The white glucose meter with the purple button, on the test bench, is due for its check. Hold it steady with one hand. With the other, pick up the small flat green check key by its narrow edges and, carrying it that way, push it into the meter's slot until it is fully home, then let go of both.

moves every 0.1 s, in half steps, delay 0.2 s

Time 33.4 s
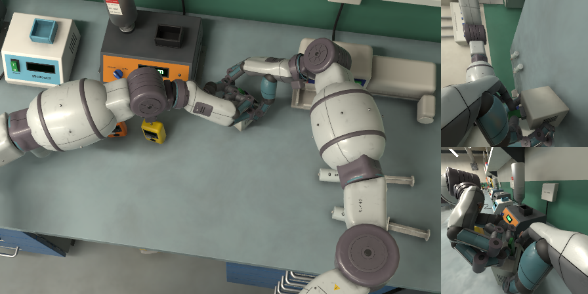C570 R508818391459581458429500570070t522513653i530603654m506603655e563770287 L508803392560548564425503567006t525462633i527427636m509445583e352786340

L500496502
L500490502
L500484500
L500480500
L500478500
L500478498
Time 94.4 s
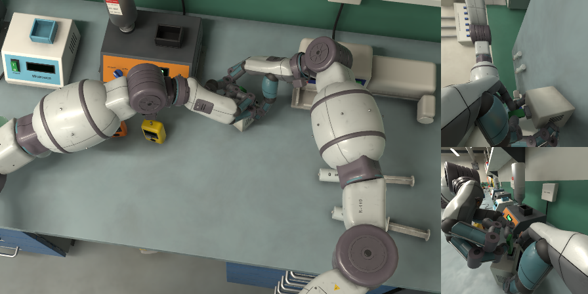C570 R509818391459581458428500569070t522512653i530603655m506603654e563773287 L508799391560549563426505567005t525462633i527427636m509445583e355797340

L500502500
L500504500
L500506500
L500508500
hold
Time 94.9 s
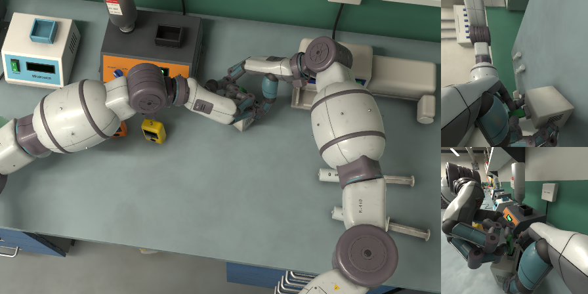C570 R509818391459581458428500569070t522512653i530603655m506603654e563773287 L508800391561549563427504568005t525462633i527427636m509445583e355798340

hold
hold
L500502502
L500504502
L500506502
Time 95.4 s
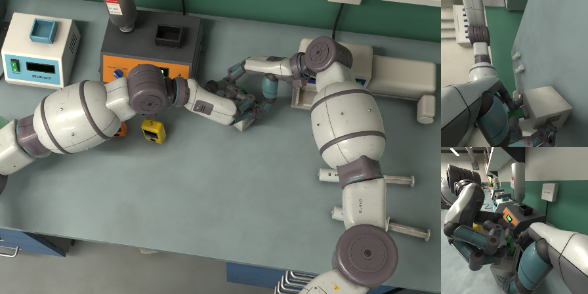C570 R509818391459581458428500569070t522512653i530603655m506603654e563773287 L508801392561549563427504568005t525462633i527427636m509445583e355798339

L500504502
hold
hold
L500504500t500496499i501504498m500500501
L500508500t500494498i501506497m500500499
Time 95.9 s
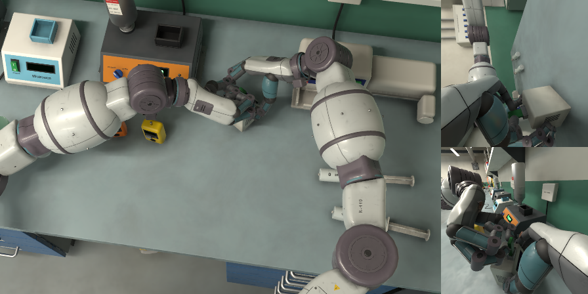C570 R509818391459581458428500569070t522512653i530603655m506603654e563773287 L508802392561549563427504568005t525462633i527427636m509445583e355799339

L498510498i501507497m500499498
L498512500t501492497i501509496m500499497
L500510500t502490496i502510495m500499497
L500510500t501489496i502511494
Lt502488495i502513493
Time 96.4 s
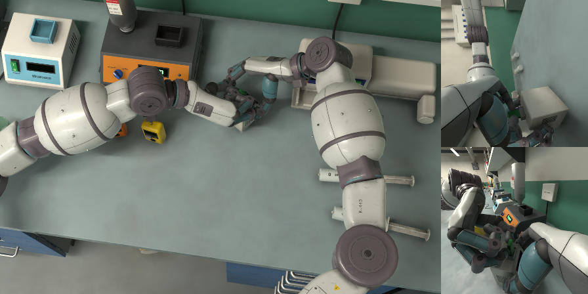C570 R509818391459581458428500569070t522512653i530603655m506603654e563773287 L508803391561549563427504568005t524461633i527427636m509444580e355800339

Lt503487495i503514493m500500499
Lt503486494i503515492
hold
Rt501511500i500493500m500496500 Lt502489495i502511494
Rt500504500i500498500m500499500 Lt501496498i501504498
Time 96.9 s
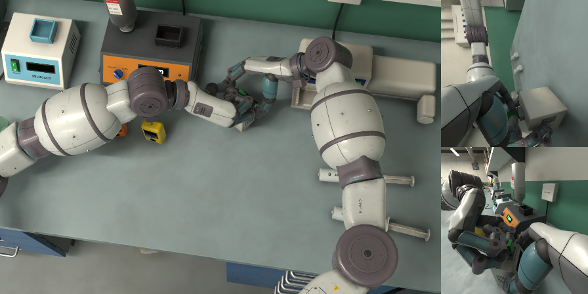C570 R509818391459581458428500569071t522512653i530603655m506604654e563773287 L508804391561549563427504568005t524461633i527427636m509444579e355800339

Rt500499500i500501500m500501500 Lt500501500i500499500
hold
Rt500499500i500501500m500501500 Lt500502500i500499500
Ri500501500m500501500 Li500499500
Rt500497500i500503500m500503500 Lt501504500i500497500
Rt500493500i500506500m500506500 Lt501506500i499490499m500501504
Rt500491500i500509500m500509500 Lt500509502i498488499m500500507
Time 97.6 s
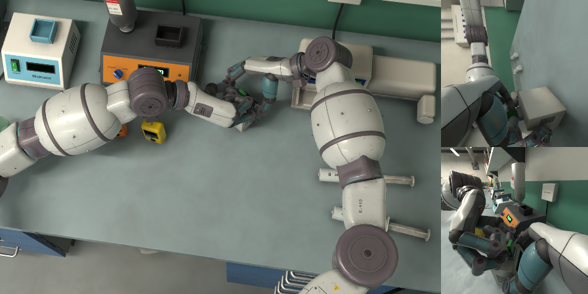C570 R509818391459581458428500569076t522510653i530605655m506606654e563773287 L508804391561549563427504568009t524464633i527425636m509444579e355801339

Rt500490500i500511500m500511500 Lt500510502i498489499m500500507
Rt500491500i500510500m500510500 Lt500508501i499492500m500500508
Rm500506500 Lt500503499m500501506
Lt500500499m500501505
Lt500499499
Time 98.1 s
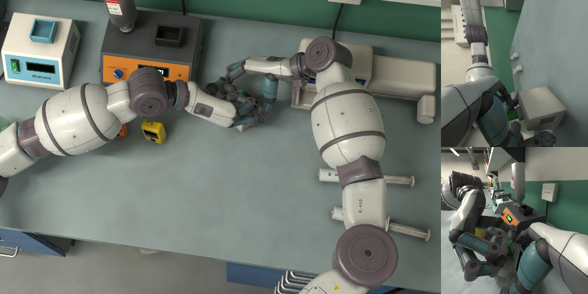C570 R509818391459581458428500569103t521496653i530620655m506620655e563773287 L508804391561549563427504568028t524476634i525410635m509445589e355801339

Lm500500502
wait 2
L494494496e492490501
R502498500 L489488489e484486501
R505486506 L480476480e476482500
R513470513 L472468474e468482497
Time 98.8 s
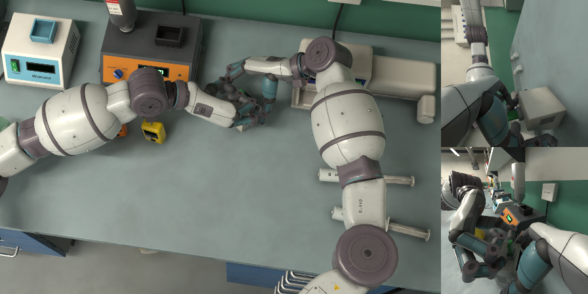C570 R509818391459581458428500569105t521495653i530621655m506621655e563773287 L508804391561549563427504568027t524475633i525409635m509446593e353799339

R520444522 L465454467e462474497
R528422528 L461442463e458468496
R530406529 L461434461e460460497
R524406526500500500500 L461434463
R518418520 L468442469
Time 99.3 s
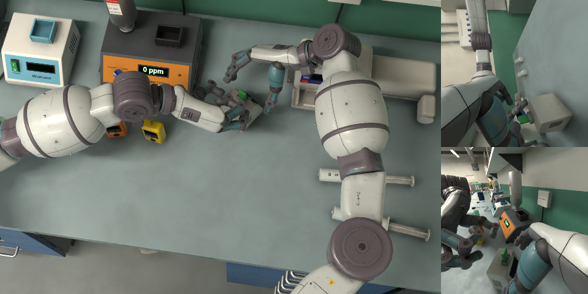C570 R515803397459581458428500570105t521495653i530621655m506621655e557767293 L499791382561549563427504568027t524475633i525409635m509446593e344792338

R515438515 L476456476
R509466509 L489476487
hold
R500502500
hold
